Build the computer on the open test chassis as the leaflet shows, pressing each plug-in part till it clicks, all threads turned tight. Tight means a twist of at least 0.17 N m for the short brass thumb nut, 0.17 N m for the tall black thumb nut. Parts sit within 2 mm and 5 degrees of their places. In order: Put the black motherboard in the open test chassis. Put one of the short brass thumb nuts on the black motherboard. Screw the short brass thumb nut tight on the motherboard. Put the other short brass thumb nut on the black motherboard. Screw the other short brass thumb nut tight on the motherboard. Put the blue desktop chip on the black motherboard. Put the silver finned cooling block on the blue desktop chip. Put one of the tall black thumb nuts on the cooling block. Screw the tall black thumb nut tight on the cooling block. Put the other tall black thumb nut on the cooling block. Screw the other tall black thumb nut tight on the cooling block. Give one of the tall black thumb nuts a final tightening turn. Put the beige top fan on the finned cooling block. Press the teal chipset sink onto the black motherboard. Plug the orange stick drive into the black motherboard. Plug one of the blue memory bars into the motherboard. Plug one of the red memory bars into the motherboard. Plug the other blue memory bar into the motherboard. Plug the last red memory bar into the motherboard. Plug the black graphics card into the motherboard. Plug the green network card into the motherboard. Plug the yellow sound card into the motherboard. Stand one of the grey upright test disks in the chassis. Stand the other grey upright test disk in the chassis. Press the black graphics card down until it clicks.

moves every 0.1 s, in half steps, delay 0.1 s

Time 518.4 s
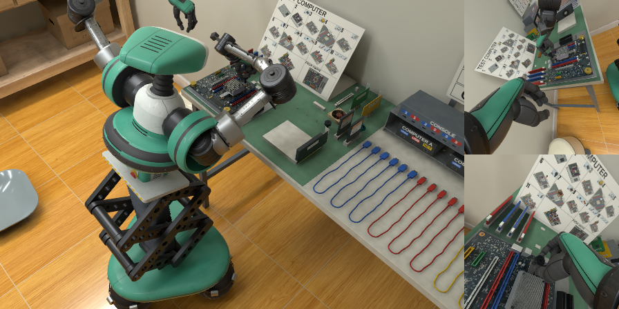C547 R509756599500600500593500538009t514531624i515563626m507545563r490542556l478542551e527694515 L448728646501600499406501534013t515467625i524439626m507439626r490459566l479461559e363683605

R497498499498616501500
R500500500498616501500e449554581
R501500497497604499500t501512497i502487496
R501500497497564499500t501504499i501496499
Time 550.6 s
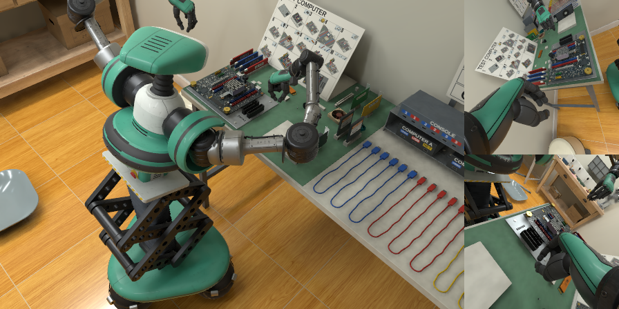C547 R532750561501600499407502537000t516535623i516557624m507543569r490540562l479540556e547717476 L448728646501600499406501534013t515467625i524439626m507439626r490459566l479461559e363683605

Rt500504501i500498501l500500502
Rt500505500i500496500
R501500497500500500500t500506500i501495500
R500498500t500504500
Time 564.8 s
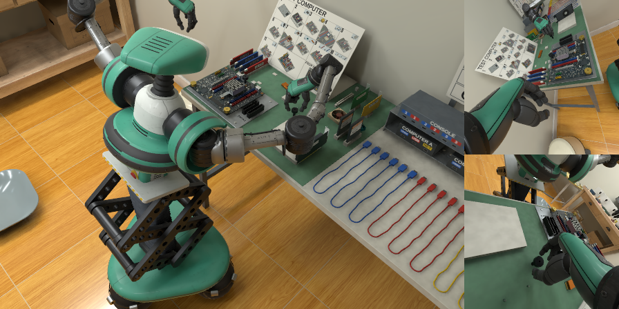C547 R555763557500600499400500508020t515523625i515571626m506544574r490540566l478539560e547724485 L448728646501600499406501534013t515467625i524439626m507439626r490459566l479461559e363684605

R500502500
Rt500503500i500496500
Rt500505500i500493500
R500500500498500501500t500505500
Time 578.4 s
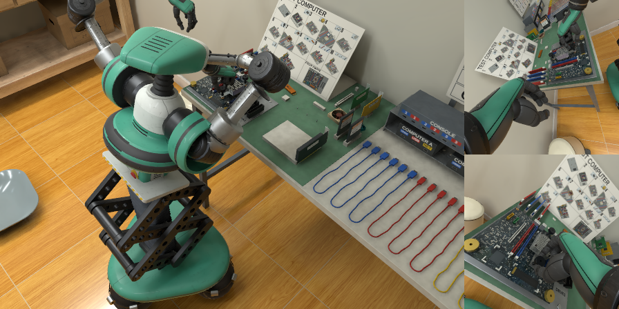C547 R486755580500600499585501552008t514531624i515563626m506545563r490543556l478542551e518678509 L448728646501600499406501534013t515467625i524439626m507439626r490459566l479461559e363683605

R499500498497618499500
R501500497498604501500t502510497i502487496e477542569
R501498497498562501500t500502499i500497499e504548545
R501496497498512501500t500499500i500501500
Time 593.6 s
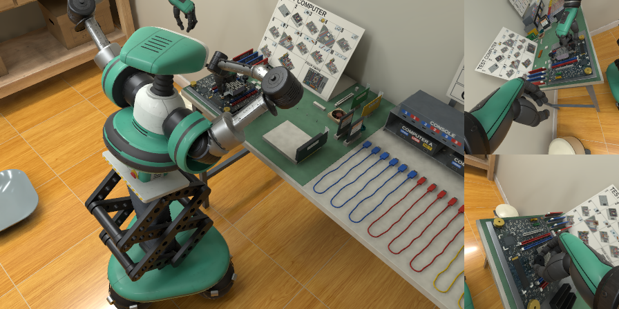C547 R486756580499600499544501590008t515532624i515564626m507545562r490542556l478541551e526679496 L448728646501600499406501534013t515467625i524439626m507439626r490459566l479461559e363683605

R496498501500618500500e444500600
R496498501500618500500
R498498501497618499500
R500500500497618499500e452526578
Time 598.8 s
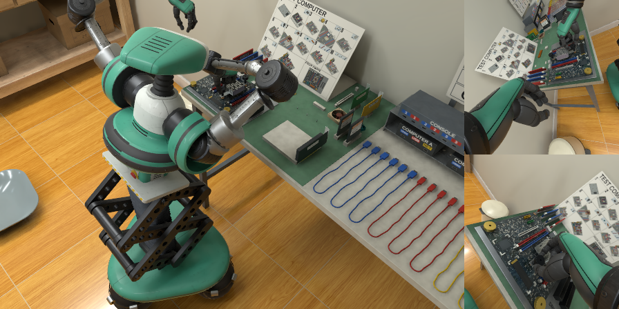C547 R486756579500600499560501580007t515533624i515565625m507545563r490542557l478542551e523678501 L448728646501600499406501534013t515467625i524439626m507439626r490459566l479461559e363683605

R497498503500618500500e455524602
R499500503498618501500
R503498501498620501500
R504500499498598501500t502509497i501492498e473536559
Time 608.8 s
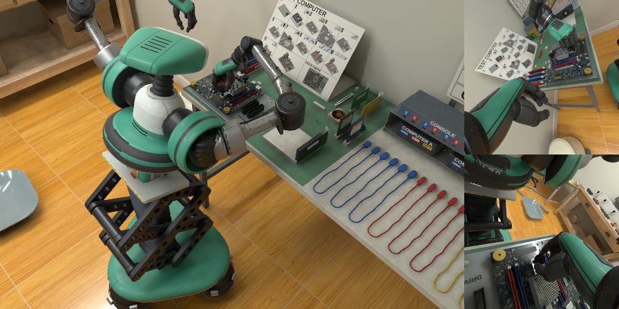C547 R487756580500600499401501514006t516535623i515567625m507544565r490541558l479540553e541717504 L448728646501600499406501534013t515467625i524439626m507439626r490459566l479461559e363683605

R497496499503540501500t501522491i505475491m500501498r499501498e511486466
R497498499500552500500t501520492i500478492l500501499
R497496497500558500500t509523491i491480492m500501499l500501499
R499496503502560499500t511521492i496481493r500501499e505468457
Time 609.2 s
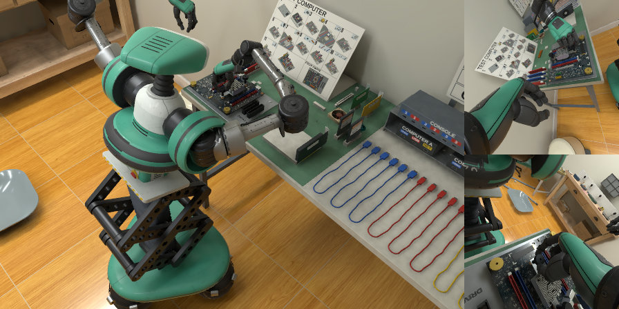C547 R486756579500600499411501546006t512534623i519565625m506545563r490542556l478542551e543713496 L448728645501600499406501534013t515467625i524439626m507439626r490459566l479461559e363683605

R501498504502560499500t509525490i500478491
R501498502502558499500t507528488i502475490
R501496502500558500500t503529487i504474490e496454472
R499496503500558500500t501529487
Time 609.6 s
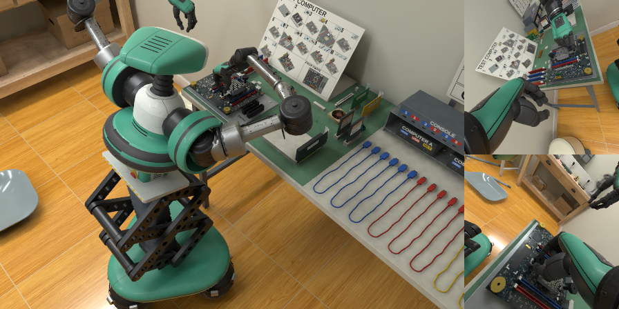C547 R487756580500600499437501578006t519534624i520565625m506545562r490543556l478542551e543705489 L448728646501600499406501534013t515467625i524439626m507439626r490459566l479461559e363683605

R496498501502558499500t501526489i499476490
R496496501502558499500t503528487i498474488e479446491
R499496503502560499500t505529487
R500498504500560500500i502474489e472444504
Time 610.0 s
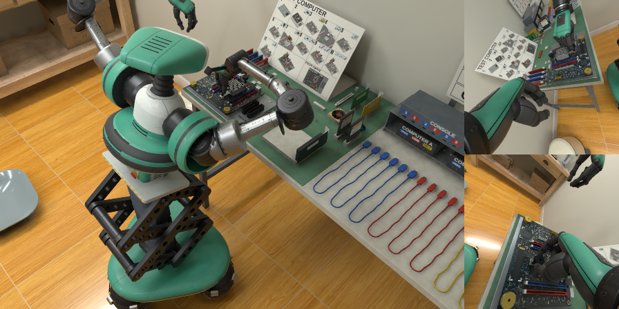C547 R486756579500600499474501597007t517533624i517564625m506545562r490543556l478542551e539695486 L448728645501600499406501534013t515467625i524439626m507439626r490459566l479461559e363683605

R501496504500560500500t504529487i502475490
R500496504502558499500
R500496504502558499500e467458525
R501496504500560500500
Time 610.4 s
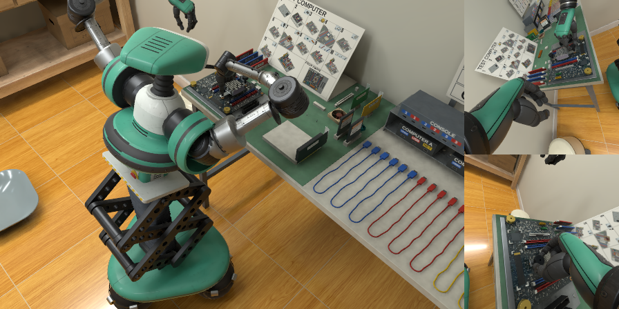C547 R486756579500600499510501599007t518533624i515564625m507545562r490543556l478542551e533686489 L448728646501600499406501534013t515467625i524439626m507439626r490459566l479461559e363683604

R501498504500560500500
R501498504499560498500e457464540
R501498504499560498500
R501498502499560498500
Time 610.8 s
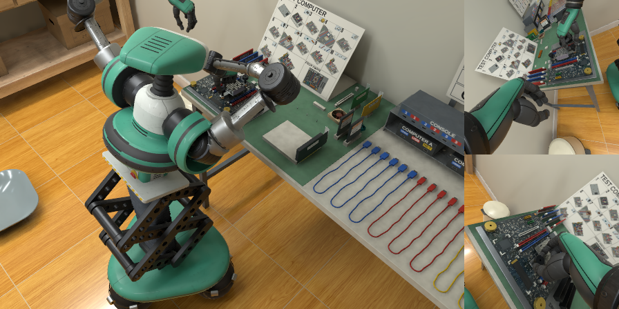C547 R486756579499600499550501587007t518533624i515564625m507545562r490543556l478542551e526679497 L448728645501600499406501534013t515467625i524439626m507439626r490459566l479461559e363684605

R501498502499560498500
R501498502499560498500t502530486e477504552
R501498502499560498500e491524557
R503498501499554498500
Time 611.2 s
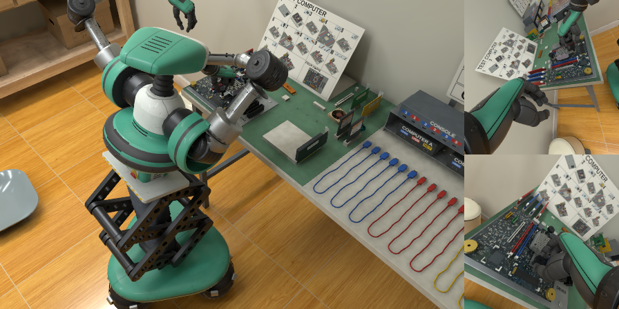C547 R486756580500600499581501558007t517533624i515564625m507545562r490543556l478542551e521679507 L448728646501600499406501534013t515467625i524439626m507439626r490459566l479461559e363683604

R503498501499534498500t503529487
hold
hold
hold
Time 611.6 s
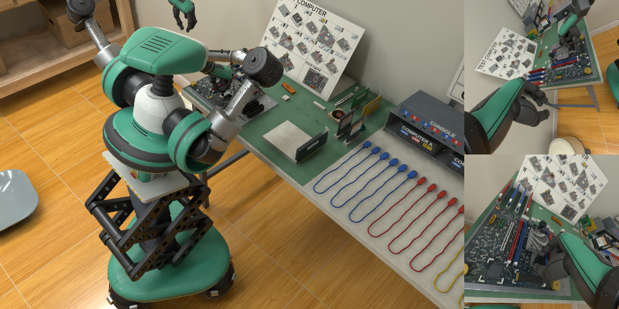C547 R486756580500600500591500541007t516533624i515564625m507545562r490543556l478542551e519679511 L448728646501600499406501534013t515467625i524439626m507439626r490459566l479461559e363683605

R500500500500500500500
hold
Rt504530486
hold
R500500500500500500500
Rt504529487
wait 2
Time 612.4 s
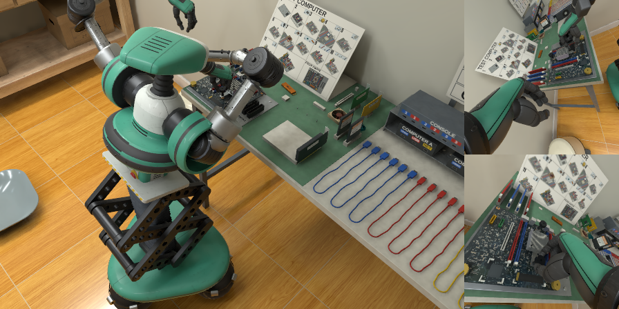C547 R486756580500600500591500541006t516534624i515565625m507545562r490543556l478542551e519680510 L448728646501600499406501534013t515467625i524439626m507439626r490459566l479461559e363683605

R503498501498498501500t503526489i504477491
R504496500497492499500t501512496i502489497
R504488500497472499500t500499500i500501500
R504480500500446500500
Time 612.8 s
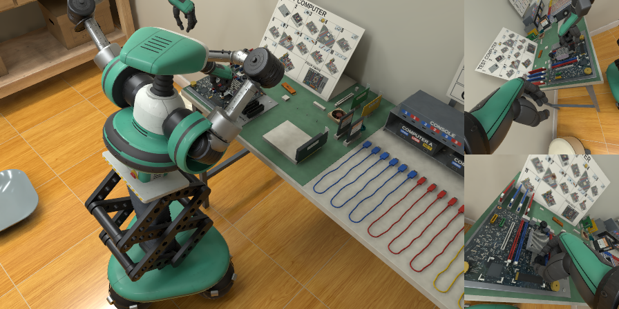C547 R486755580500600499585501553010t516531624i515565625m507545562r490543556l478542551e520680509 L448728646501600499406501534013t515467625i524439626m507439626r490459566l479461559e363683605

R503478497500418500500t499500500i500502500e555516430
R502484493500400500500t500500499i500503500e565532418
R502492493500392500500t500496500i500505500m500500501e568550419
R503496497502392499500t500492500i500505500m500499505r500499502l500499501e563564429
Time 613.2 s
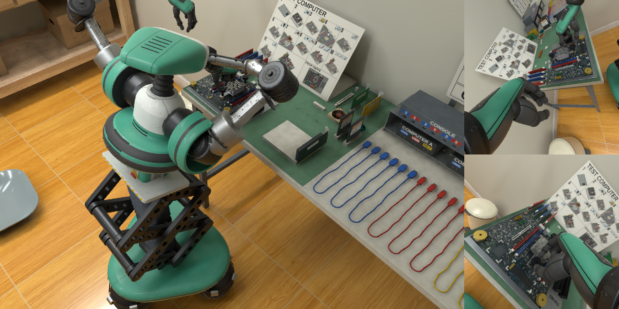C547 R486752579500600498531502595013t516529624i515569625m507545563r490543556l478542551e532686494 L448728646501600499406501534013t515467625i524439626m507439626r490459566l479461559e363684605

R504498499502394499500i500502500m500499506r500498506l501498505
R504500499500398500500m500500506r500498505l500498504
R504500500501400502500m500500506r500497505l501498506
R505500502501400502500m500500505r500498503e531594510
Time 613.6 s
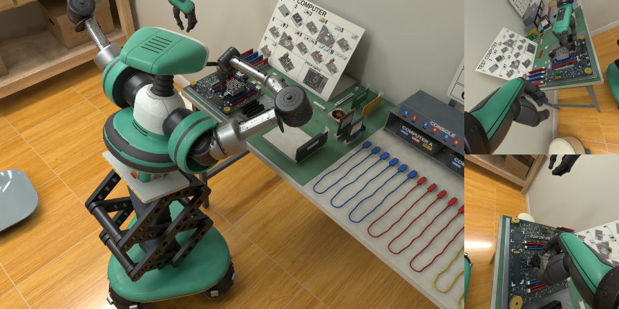C547 R487752579501600498469502595019t515524624i515571625m507544570r490540561l478539556e542700486 L448728646501600499406501534013t515467625i524439626m507439626r490459566l479461559e363684605

R503500503501398502500m500500502r500499503l501500504
R503502501501394502500m500500502l500500502
R498502501501394502500r500501501
R494500502500394500500r500501501e482538577
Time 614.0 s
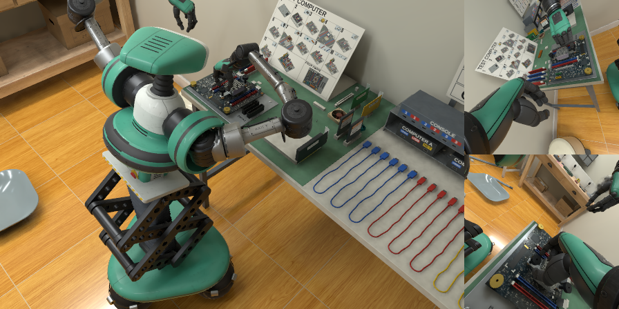C547 R487752580501600500413501550019t515524624i515571625m507544573r490539564l478539559e544717495 L448728646501600499406501534013t515467625i524439626m507439626r490459566l479461559e363683605

R494500502498414501500r500501501
R496498501498446501500r500501501
R498500501500474500500r500500501
hold
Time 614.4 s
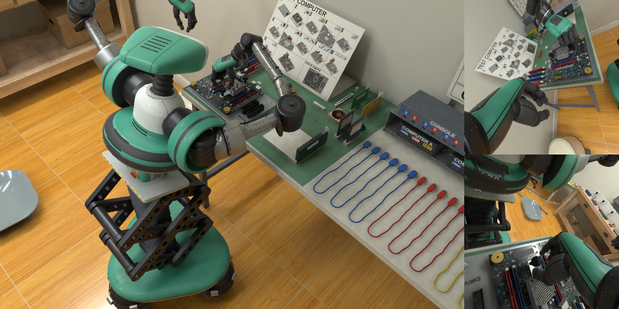C547 R486752580500600500400500508019t515524624i515571625m507544574r490540566l478539559e541720506 L448728646501600499406501534013t515467625i524439626m507439626r490459566l479461559e363683605

R501500497
hold
hold
hold
R497504499498500501500
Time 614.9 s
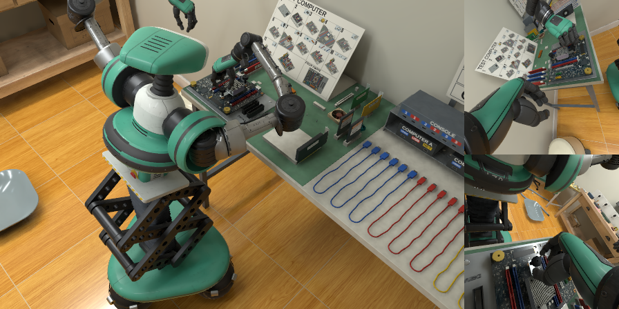C547 R486752580500600500400500508019t515524624i515571625m507544574r490540566l478539559e541720506 L448728646501600499406501534013t515467625i524439626m507439626r490459566l479461559e363683605

R497510497
R497514499
R499514498
R500510500
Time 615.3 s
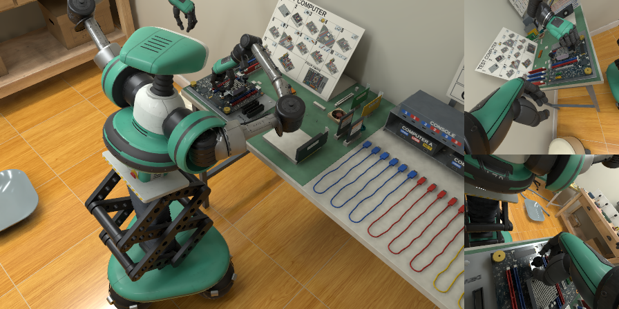C547 R486755580500600499400500508019t515524624i515571625m507544574r490540566l478539559e541721506 L448728646501600499406501534013t515467625i524439626m507439626r490459566l479461559e363683605

R500506500
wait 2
Rt500501500i500499500
Rt500504500i500496500
hold
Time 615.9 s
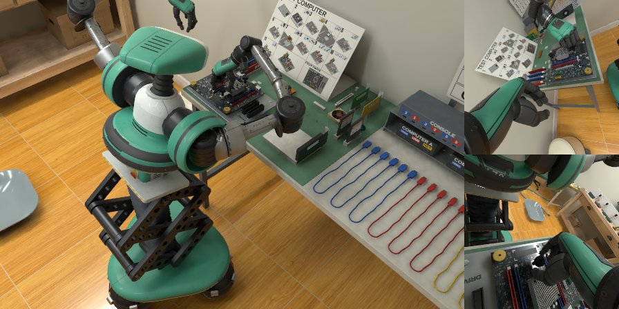C547 R486755580500600499400500508016t516526624i515569625m507544574r490540566l478539559e541722506 L448728646501600499406501534013t515467625i524439626m507439626r490459566l479461559e363683605

Ri500496500
Rt500503500i500496500
Ri500496500
Rt500503500i500501500
Rt499503501
hold
Rt500504500
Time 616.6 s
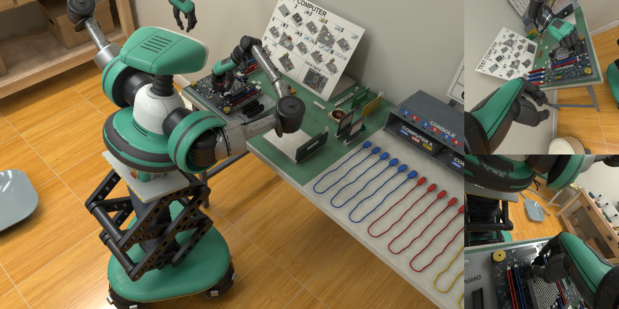C547 R486755580500600499400500508010t515531625i515568625m507544574r490540566l478539559e541722506 L448728646501600499406501534013t515467625i524439626m507439626r490459566l479461559e363683605

Rt500506498i500493499
Rt501516494i502483495m500499497r500500498l501501498
Rt502521492i503478493m500500497r500500497
Rm500500497l501500497
Rt500513496i502487496m500500497r500500497l501500497
Rt501516495i503484495m500500497r500500497
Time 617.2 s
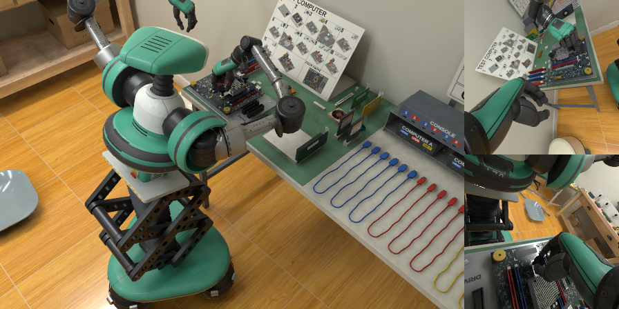C547 R486756580500600499400500508007t516533624i515565625m507544571r490540563l479539557e541722506 L448728646501600499406501534013t515467625i524439626m507439626r490459566l479461559e363683605

R499500498t500514495i502486496m500500497r500500497l500500498
Rt500513496i502487497m500500497r500500497l500500498
R499500498500510500500t501516494i503484495m500500497l500500498
R500498500500522500500t500513496i502487496m500500497r500501497l500501498e508490482
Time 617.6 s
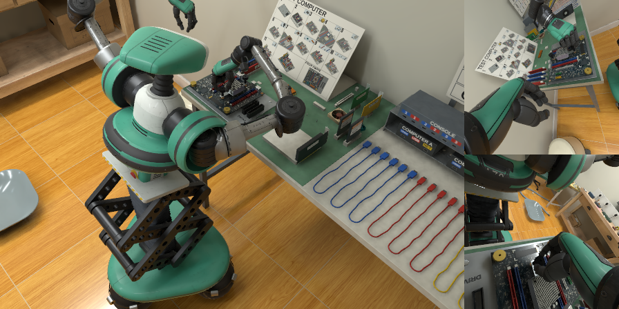C547 R486756580500600499401500510007t515532624i515565625m507544566r490540559l479540554e541722505 L448728646501600499406501534013t515467625i524439626m507439626r490459566l479461559e363683605

R500498500500536500500t501513496m500500497l500501498
R500498500500550500500m500501498
R500498500500558500500m500501498r499501499l500501499
R500498500500558500500e511476455
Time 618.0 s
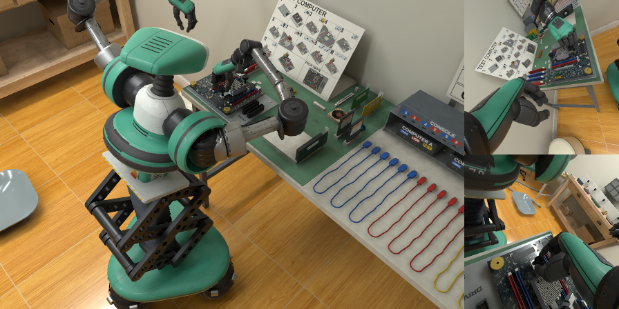C547 R486756580500600499407500537007t513532624i515565625m507545563r490541557l479541552e544719498 L448728646501600499406501534013t515467625i524439626m507439626r490459566l479461559e363684604

R500498500502558499500t504513496r500501499l500501499
R501498502502558499500t505515495i502486496r500502499
R503498501500560500500t505518494i502484495e501464468
R503498501500560500500t505515495i502487496
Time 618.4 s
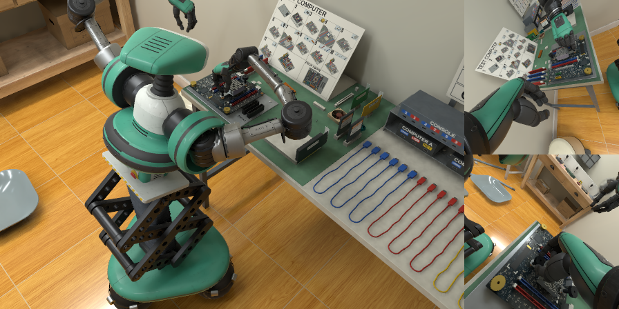C547 R486756580500600499429501571008t513532624i516564625m507545562r490542556l478542551e545713490 L448728646501600499406501534013t515467625i524439626m507439626r490459566l479461559e363684605

R500498500500560500500t505518494i502484495
R500498500500558500500t505521492i502481493e492454484
R500498500500558500500t506524491i503478492
R500498500502560499500t507527489i504475490
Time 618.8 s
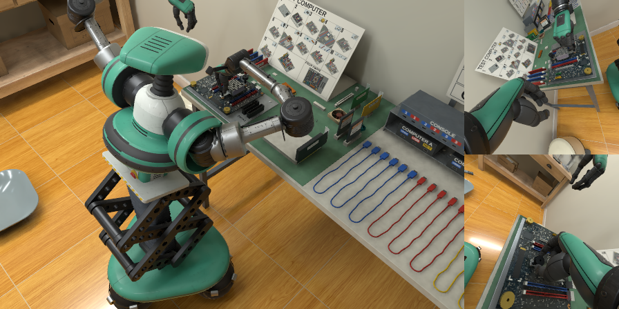C547 R486756580499600499464501593007t513533624i515564625m507545562r490543556l478542551e543704487 L448728646501600499406501534013t515467625i524439626m507439626r490459566l479461559e363683605

R501498502502560499500t507529488i505473489
R500498500500560500500t508530487
R500498500500560500500e477458524
R502498499500558500500
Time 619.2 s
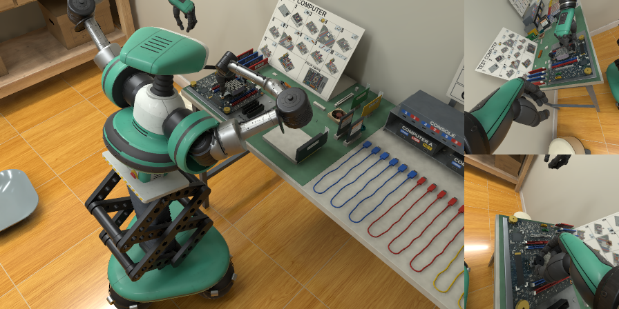C547 R486756580500600500511500599007t513532624i515563625m507545562r490543556l478542551e539697490 L448728646501600499406501534013t515467625i524439626m507439626r490459566l479461559e363683605

R502498499500544500500
R502498499500530500500
R502498499500522500500
R502498499500520500500
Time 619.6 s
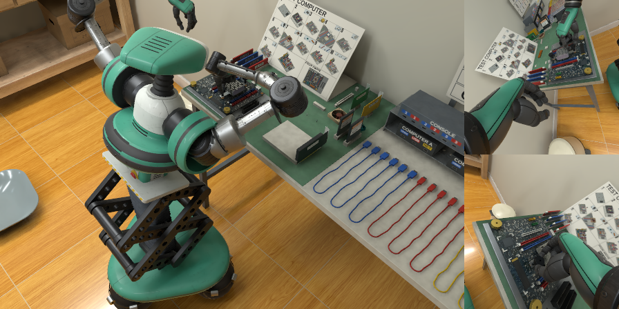C547 R486756580500600500533500594007t513532624i515563625m507545562r490543556l478542551e536693495 L448728646501600499406501534013t515467625i524439626m507439626r490459566l479461559e363684604

R502498499498520501500
R502498499498524501500t510530487
R502498499500536500500e476476526
R499498498500546500500
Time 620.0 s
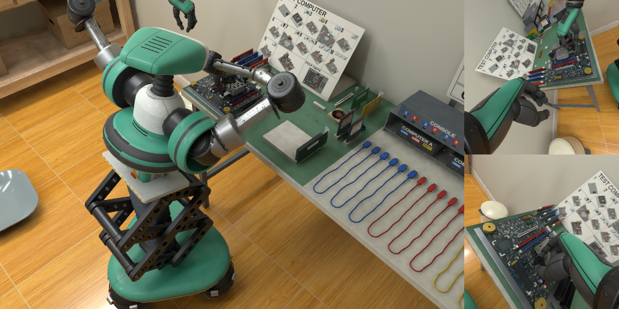C547 R486756580500600500551500586007t513532624i515563625m507545562r490543556l478542551e533690498 L448728646501600499406501534013t515467625i524439626m507439626r490459566l479461559e363684604

R499498498500542500500
R499498498498530501500
R499498498498522501500
R499498498500520500500
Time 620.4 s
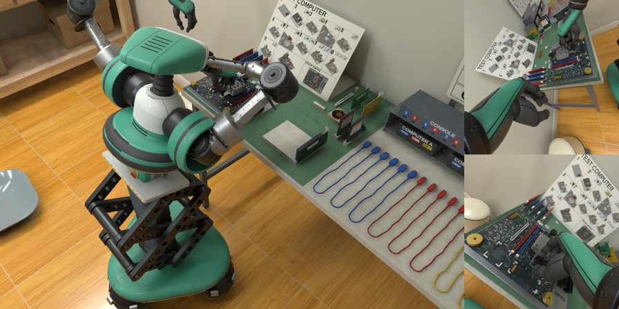C547 R486756580500600500568501573007t513532624i516563625m507545562r490543556l478542551e529687504 L448728646501600499406501534013t515467625i524439626m507439626r490459566l479461559e363683605

R499498498500520500500
R499498498500524500500
R499498498500536500500
R499498498500546500500t512530486i504474489e467484532
